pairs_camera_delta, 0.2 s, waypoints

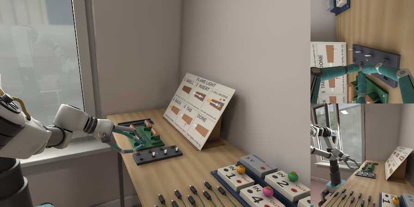R -55 161 816, 79 40 46, -61 61 52, 4, tips 0 -13 200, 5 2 198, -5 2 198. Base. Camera 492, 0 -95 -33

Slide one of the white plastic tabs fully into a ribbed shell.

position x=+2 y=-8 z=+18 rotation rx=+17.6 ry=+9.4 rz=+17.5 grip=-4 thumb thumb_x=+0 thumb_y=+0 thumb_z=+0 index index_x=-4 index_y=-1 index_z=-2 middle middle_x=+3 middle_y=+0 middle_z=-1 | base forward=+0 left=+0 turn_left=+0.0
